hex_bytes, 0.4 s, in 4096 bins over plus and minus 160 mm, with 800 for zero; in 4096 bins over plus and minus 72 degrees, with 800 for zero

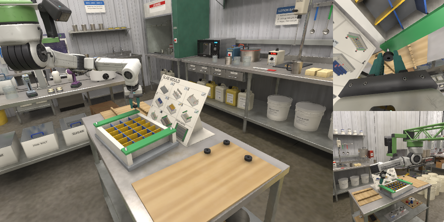R -216 400 1052, -8 95 32, -97 0 -24, 29. Base. Camera 526, -3 39 92, 100 7 0

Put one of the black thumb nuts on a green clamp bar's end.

8317FE890800800800FED800800800
